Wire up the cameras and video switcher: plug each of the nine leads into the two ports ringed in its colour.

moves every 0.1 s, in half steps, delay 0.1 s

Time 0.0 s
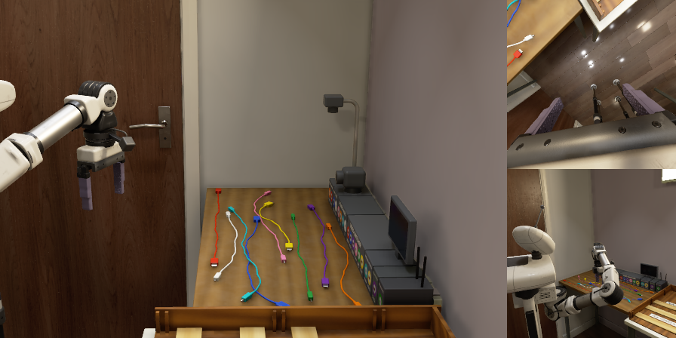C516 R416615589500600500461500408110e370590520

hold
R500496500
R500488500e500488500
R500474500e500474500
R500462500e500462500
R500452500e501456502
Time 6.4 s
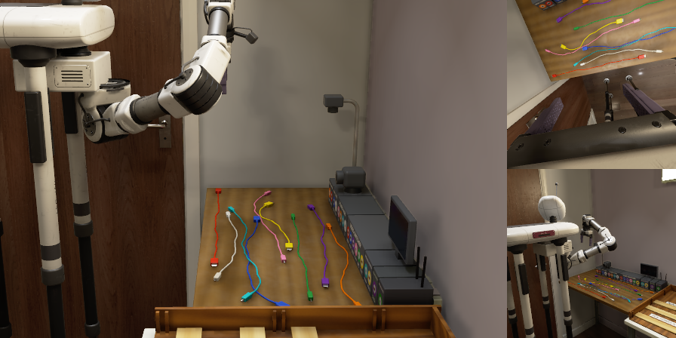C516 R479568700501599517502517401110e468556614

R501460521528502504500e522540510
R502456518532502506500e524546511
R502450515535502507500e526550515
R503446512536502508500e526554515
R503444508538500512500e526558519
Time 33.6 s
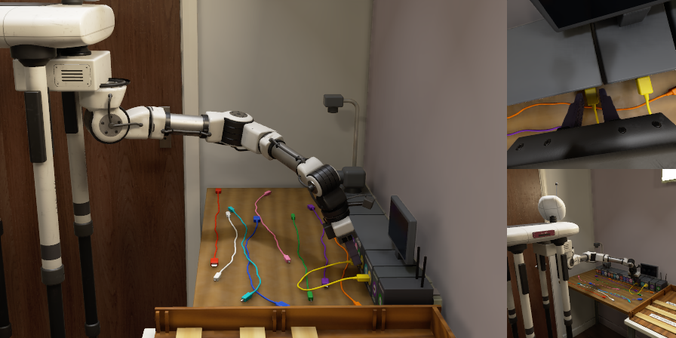C516 R566667626540592501502500400029e488597697

R462462545497476499500
R458478562496468500500
R465492572494464501500
R472502576494460501500e472502553
R477502576493460500500e473500548
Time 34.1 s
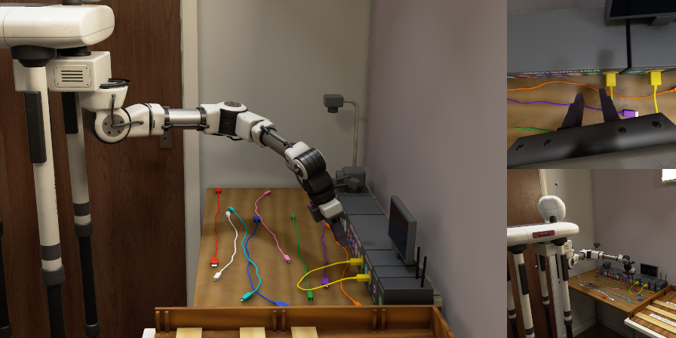C516 R557659638539592506524496403029e483593709

R482500577494460499500e472498546
R487500577494462499500e475500539
R491500576494462499500
R494500577494460499500
R494500577496460498500
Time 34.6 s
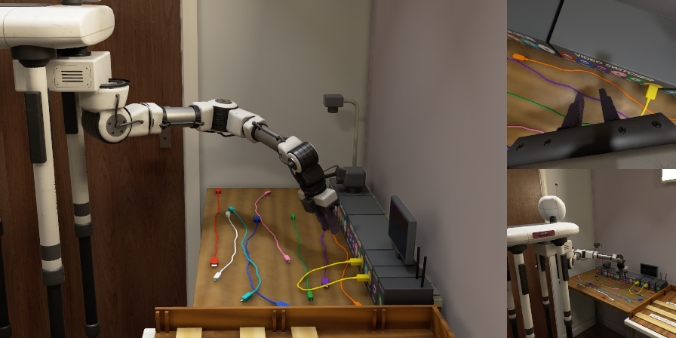C516 R553659658536592514556490418029e476593721

R496500576495462496500e476502529
R497500575495462496500e474498530
R499500578495462496500
R501504577495460496500
R506508577497460495500
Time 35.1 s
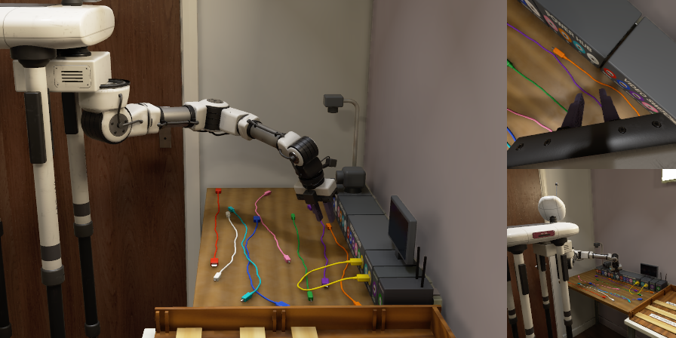C516 R552659679532592522581485444029e469595729

R510510576497462495500e485504514
R513514577497462495500
R517516577499462494500
R520520573500464496500
R518516559500470496500
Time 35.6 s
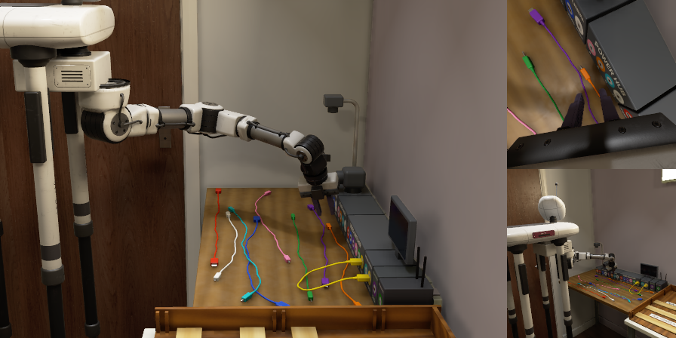C516 R556663699527591530595480476029e465598733

R514514541498478497500e502504496
R508508521
R503502508
R500500500502500499500
hold
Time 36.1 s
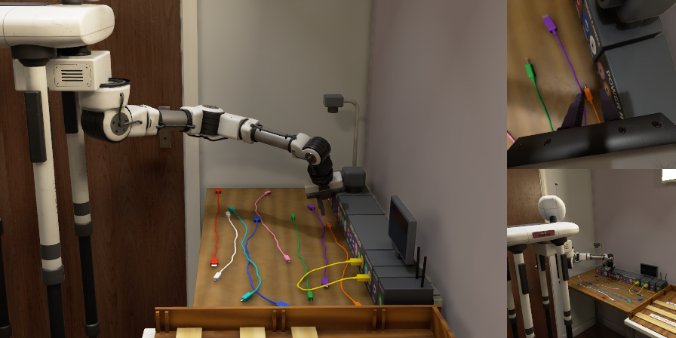C516 R559665709524591533597477493029e465599732

hold
hold
R501506497490498506491
R500512493482496513500
R501516490477494517500
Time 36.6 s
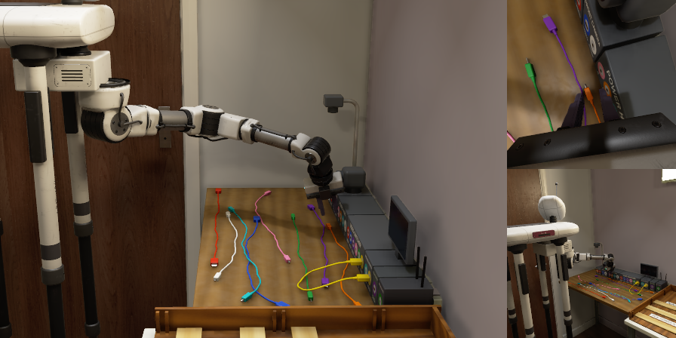C516 R559666708522592532597478494029e466600732

R501516490475492516500
R499518491473490517500
R501520490472490515500
R501526490474492514500
R500530493479492511500
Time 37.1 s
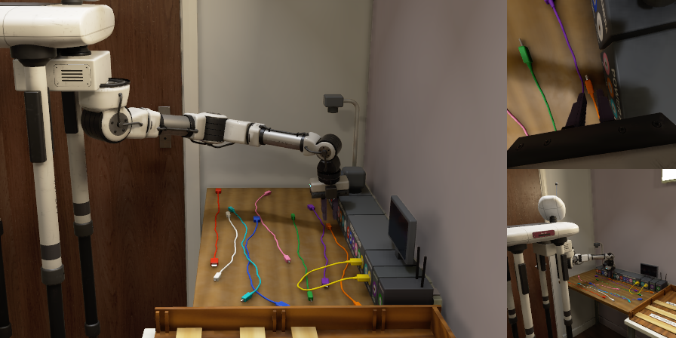C516 R559670706506599510600494504020e469604727

R501530494488494507500
R501526497
R500516500
hold
hold
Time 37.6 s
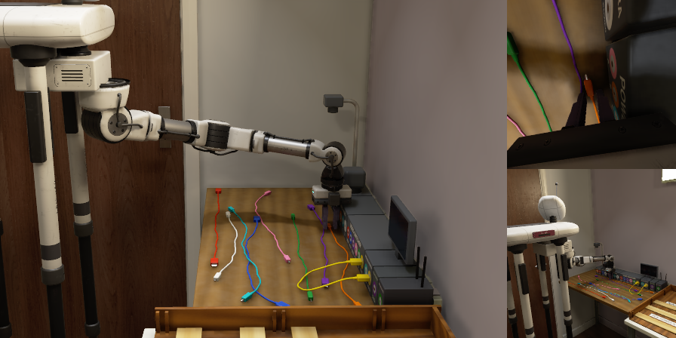C516 R559677705500600500600500509020e471609723

R500500500500500500480
hold
hold
hold
hold
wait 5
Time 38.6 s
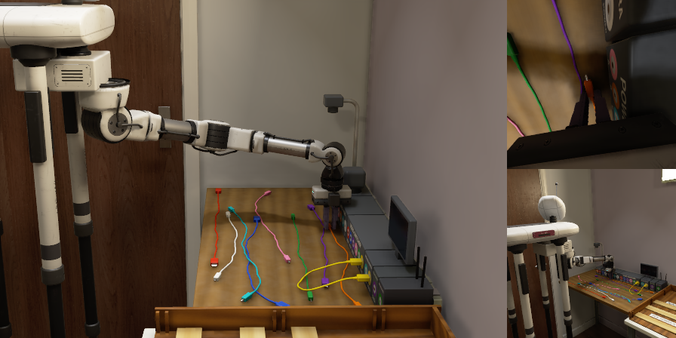C516 R559677705500600500600500509012e471609723

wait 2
R492492498e493490511
R480484498
R463486497
R449496494
R456510494
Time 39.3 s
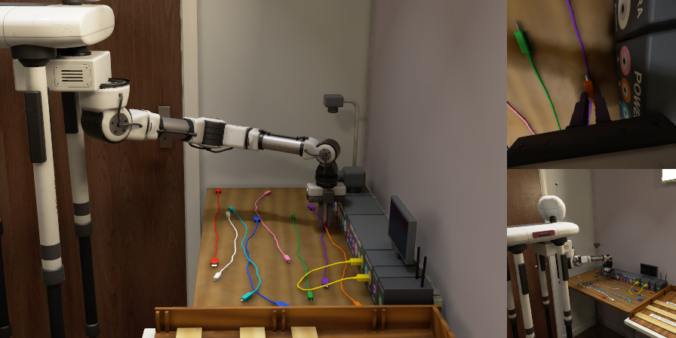C516 R554675704500600501600500509012e468608728

R475516497498500501510
R490512499
R497504499
hold
R500500500502500499500
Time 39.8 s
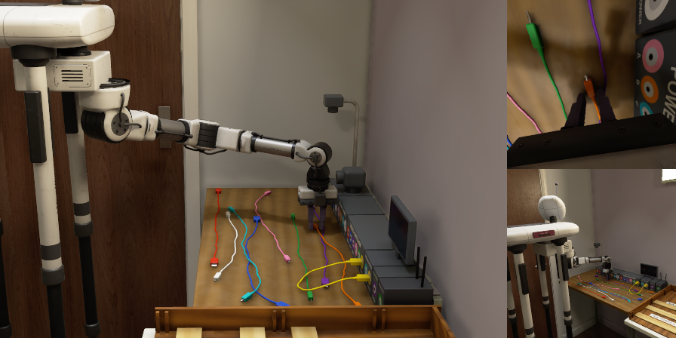C516 R549677704500600500600500509022e463610732

R500502504513500501500
R501502509525500503500
R500504512533500503500e524476485
R498504515535500504500
R497506518535500504500
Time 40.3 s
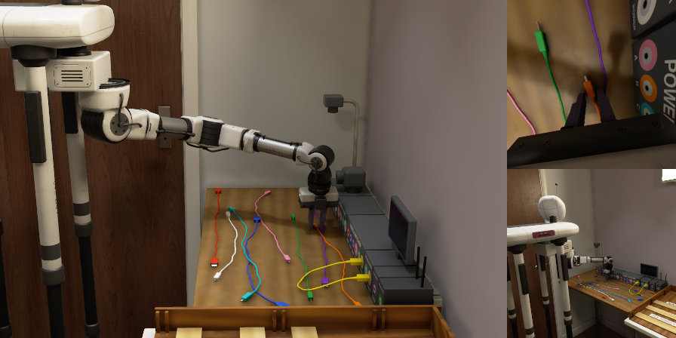C516 R549677705499598518600500508022e466607730

R498508515531500504500
R497508511518498503500
R498508508508498502478
hold
hold
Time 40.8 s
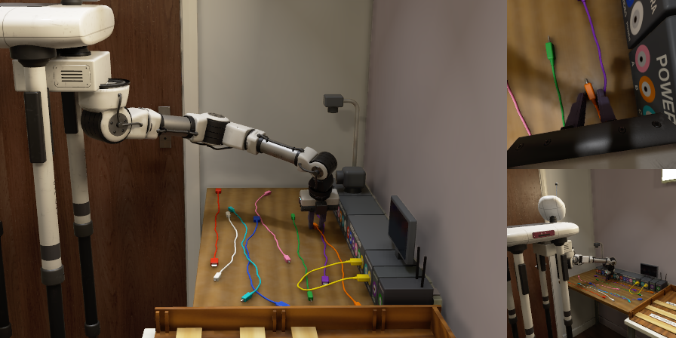C516 R549677707498594535600499508022e470605726

hold
hold
hold
R498506501498500501500
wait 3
R498488501
